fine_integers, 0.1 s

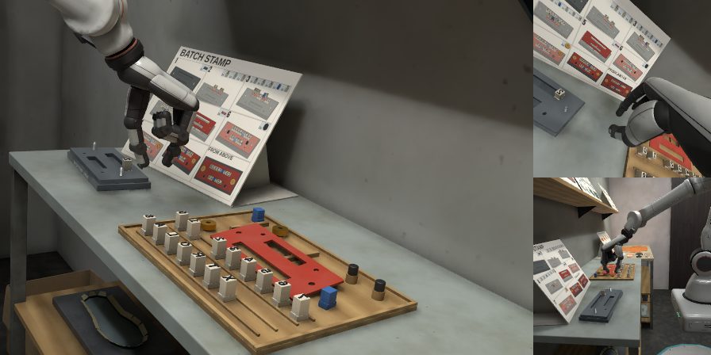R 505 -64 97, 1 1 -100, 100 -4 1, 9, tips 30 43 177, 30 90 178, 7 58 91, -14 54 83, -30 53 78. Base. Camera 15 -1037 388, 58 76 -27, 81 -58 12
50536,-6413,9652,-22650,-21737,-259,899,2962,4341,17686,2973,8987,17790,734,5753,9080,-1363,5354,8320,-3020,5326,7753,0,0,0

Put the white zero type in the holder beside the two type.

49838,-13057,9443,-22476,-22074,-16,928,3008,4287,17715,3019,9050,17796,735,5761,9081,-1366,5358,8313,-2934,5317,7817,3,0,1
